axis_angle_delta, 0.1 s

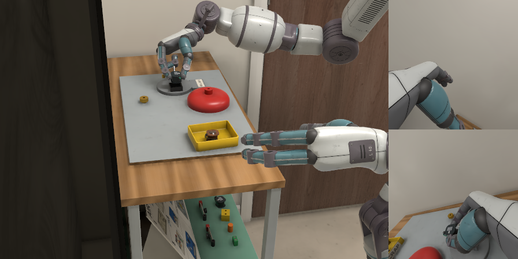R 618 -446 65, 17 81 -57, 98 -20 2, 9, tips 22 36 153, 24 77 154, 9 55 79. L 627 240 243, 38 -86 -33, -92 -35 -16, 119, tips 21 13 152, 30 -130 154, 6 -130 154. Base. Camera 992 884 684, -27 -82 -51, -95 31 0

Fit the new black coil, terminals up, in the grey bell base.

right position: 0.0 0.0 0.0; rotation: -0.88 0.41 -0.24 0.1; gripper: 0.0; thumb: 0.1 0.3 -0.1; index: 0.0 -0.4 -0.1; middle: 0.0 0.0 0.2
left position: 0.0 0.0 0.0
base: 0.0 0.0 0.0
